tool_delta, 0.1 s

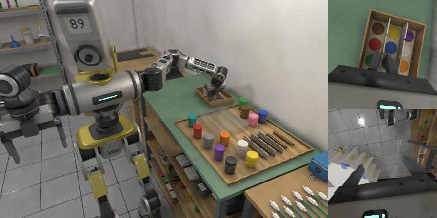R -359 407 487, 0 100 0, 88 0 47, 110. L 258 670 1276, -15 86 49, 95 0 30, 18. Base. Camera 705, -2 51 86, 100 5 0

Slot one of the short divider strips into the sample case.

R500500500 L516499471499500501500
